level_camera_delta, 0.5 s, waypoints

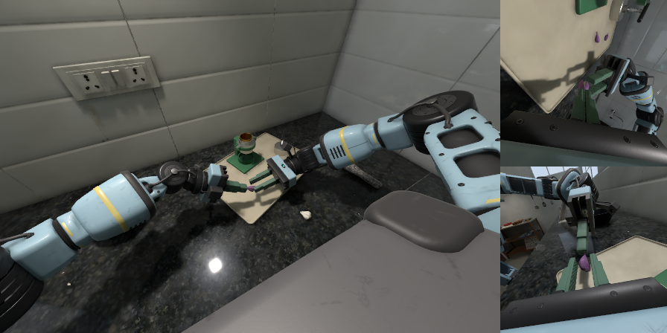R 17 438 354, -89 20 -41, -42 -1 91, 25. L -24 433 337, 86 46 20, 43 -88 17, 0. Base. Head -27 45. Camera 514, 0 71 71, 100 0 0

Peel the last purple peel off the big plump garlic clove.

R496501500501497500493 L500500501499500499500
